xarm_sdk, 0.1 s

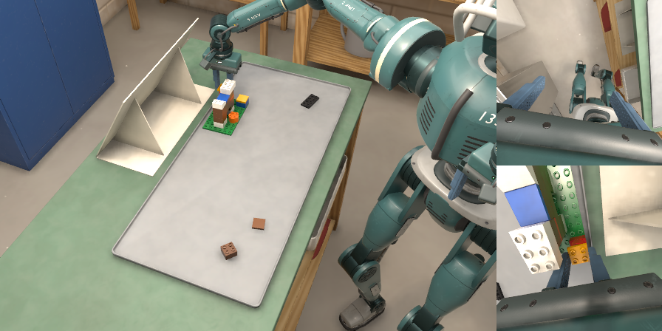R 259 -707 70, 0 1 -100, 59 -81 -1, 31. L 296 192 404, 0 0 -100, 0 -100 0, 110. Base. Camera 908 391 1089, -38 -56 -74, -83 56 0
right.set_servo_cartesian([258.7, -706.7, 70.4, -179.6, -0.2, 36.0])
right.set_gripper_position(238)
left.set_servo_cartesian([295.8, 192.2, 404.0, 180.0, 0.0, 0.1])
left.set_gripper_position(850)
base.move(0.0, 0.0, 0.0)

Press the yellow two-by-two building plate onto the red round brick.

right.set_servo_cartesian([258.7, -706.7, 67.3, -179.6, -0.2, 36.1])
right.set_gripper_position(4)
left.set_servo_cartesian([295.8, 192.3, 404.0, 180.0, 0.0, 0.1])
base.move(0.1, -0.1, 0.0)
